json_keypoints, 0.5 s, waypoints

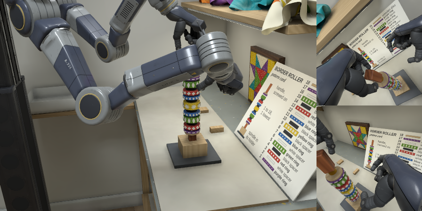R 538 -281 270, -24 67 -70, 94 34 0, 38, tips 15 10 114, 15 83 115, 6 43 74, -10 40 66, -22 39 59. L 498 -189 351, 0 -1 -100, -100 2 0, 25, tips 15 -20 125, 15 -75 126, 7 -44 74, -10 -41 65, -22 -39 59. Base. Camera 290 -1111 544, 10 93 -35, 99 -13 -5
{"right": {"points": [567.3, -361.1, 354.6, 511.0, -290.7, 270.4, 565.2, -271.0, 270.4], "thumb": [15.3, 10.4, 114.1], "index": [15.3, 83.0, 114.8], "middle": [6.3, 43.2, 73.9], "ring": [-10.0, 40.1, 66.0], "little": [-21.5, 38.6, 59.2]}, "left": {"points": [497.9, -187.5, 470.7, 475.3, -188.0, 350.7, 520.1, -189.0, 350.6], "thumb": [15.4, -19.5, 124.6], "index": [15.2, -74.9, 126.0], "middle": [6.6, -43.9, 74.2], "ring": [-9.9, -40.5, 65.3], "little": [-21.5, -39.3, 59.4]}, "base": [0.0, 0.0, 0.000]}

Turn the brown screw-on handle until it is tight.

{"right": {"points": [567.3, -361.0, 354.7, 511.0, -290.6, 270.4, 565.2, -270.9, 270.4], "thumb": [14.9, 10.8, 114.0], "index": [14.6, 82.9, 114.9], "middle": [6.3, 43.2, 74.1], "ring": [-10.0, 40.0, 65.6], "little": [-21.4, 38.4, 59.1]}, "left": {"points": [498.7, -188.0, 471.0, 482.5, -204.0, 351.1, 514.1, -172.4, 351.0], "thumb": [15.3, -19.7, 124.6], "index": [15.9, -74.7, 126.0], "middle": [6.6, -44.0, 73.6], "ring": [-9.9, -40.1, 65.6], "little": [-21.5, -39.6, 59.0]}}
